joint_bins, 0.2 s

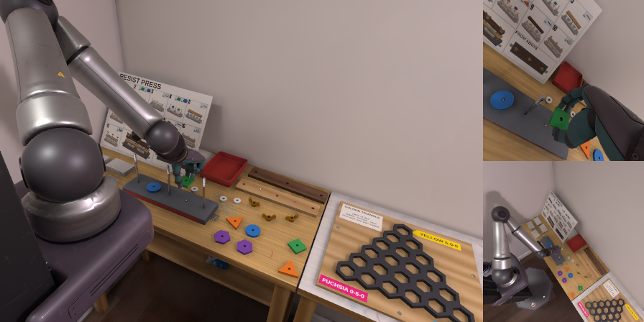R joints -54 62 -54 135 145 46 -110, 434 27 110, 1 0 -100, 100 -1 1, 36, tips 15 21 124, 24 71 125, 6 71 125, -10 42 57, -22 41 52. Torso joints 800. Base. Camera -204 -398 700, 77 30 -56, 41 -91 8

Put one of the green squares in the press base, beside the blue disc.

130 146 138 122 145 135 126 56 128 128 128 128 128 128 128 128 128 128 128 128 128 128 128 128 128 128 128
